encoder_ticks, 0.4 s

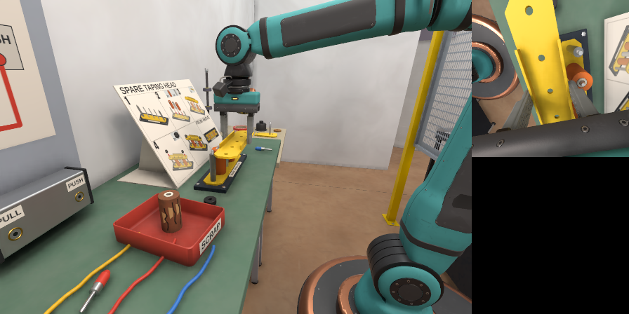R joints 7 -14 115 0 80 85, 502 -52 128, 0 1 -100, 100 -3 0, 56. Camera 377 552 303, 19 -92 -35, -98 -21 0
2127,1884,3354,2052,2955,3012,56

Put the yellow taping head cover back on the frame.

2197,1950,3285,2049,2956,2944,46
